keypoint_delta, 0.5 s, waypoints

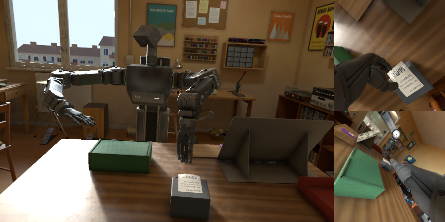R -345 348 918, 36 91 -19, 80 -41 -44, 23, tips 47 87 63, 22 118 85, 3 127 88, -14 121 82, -34 103 72. L 100 358 735, -4 67 -74, -3 -74 -67, 35, tips 13 -16 105, 18 -63 105, 3 -63 105, -11 -64 103, -23 -66 92. Base. Camera 494, 1 25 97, 100 -6 0

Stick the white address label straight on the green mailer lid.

R500500500t500500500i500502497m500502497r500500500l500501499 L503554497498495496498502501t500500500i501500500m500500500r500500500l500500500
